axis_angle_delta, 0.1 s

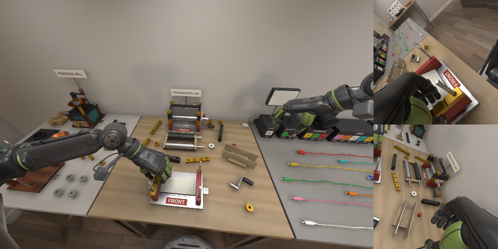R 453 -308 237, 1 0 -100, 64 77 1, 30, tips 15 24 124, 21 69 125, 4 69 125, -12 69 122, -28 71 109. L 317 134 80, 1 1 -100, 12 99 1, 30, tips 15 -24 125, 21 -69 126, 5 -69 125, -12 -70 121, -27 -71 110. Base. Camera 105 6 551, 74 6 -67, 8 -100 0

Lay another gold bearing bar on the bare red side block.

right position: -0.1 0.9 -0.5; rotation: 0.03 0.06 -1.00 1.0; gripper: 3.1; thumb: 0.0 -0.1 0.0; index: 0.0 0.1 0.0; middle: 0.0 0.0 0.0; ring: 0.0 0.2 0.0; little: 0.0 0.2 0.0
left position: 0.0 -0.1 1.2; rotation: 0.07 0.11 0.99 0.5; gripper: 2.9; thumb: 0.0 0.0 0.0; index: 0.0 -0.1 0.0; middle: 0.0 0.0 0.0; ring: 0.0 0.0 0.0; little: 0.0 0.0 0.0
